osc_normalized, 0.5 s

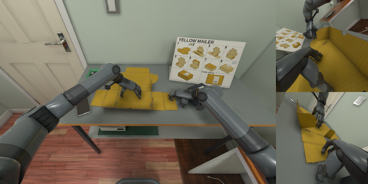R 551 -239 4, 11 11 -99, 67 72 16, 24, tips 17 19 108, 26 74 109, 6 44 75, -13 40 67. L 597 46 16, 3 -4 -100, 4 100 -4, 96, tips 17 13 121, 29 -107 123, 6 -99 124, -18 -107 121. Base. Head 0 47. Camera 124 0 556, 69 0 -73, 0 -100 0

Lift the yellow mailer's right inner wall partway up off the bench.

[-0.021, 0.015, 0.010, 0.001, -0.008, 0.001, 0.50, 0.000, 0.000, 0.000, 0.000, 0.000, 0.000, 0.000, 0.000, 0.000, 0.000, 0.000, 0.000, -0.001, -0.015, -0.001, -0.002, -0.001, 0.004, -0.93, 0.000, 0.000, 0.000, 0.000, 0.000, 0.000, 0.000, -0.085, 0.004, 0.000, 0.000, 0.000, 0.000, 0.000, 0.000, 0.000, 0.000]
